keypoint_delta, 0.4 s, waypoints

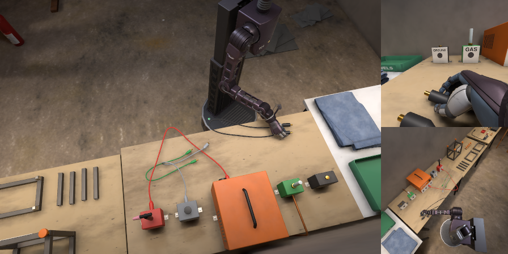R 524 1258 566, 72 69 -9, 2 -15 -99, 20, tips 13 22 105, 20 57 105, 5 54 106, -8 33 55, -18 33 50. Base. Camera 2123, -3 90 44, 100 3 0

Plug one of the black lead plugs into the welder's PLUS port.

R500488500501497482500503519t502526491i499487497m500490495r500500497l500500498
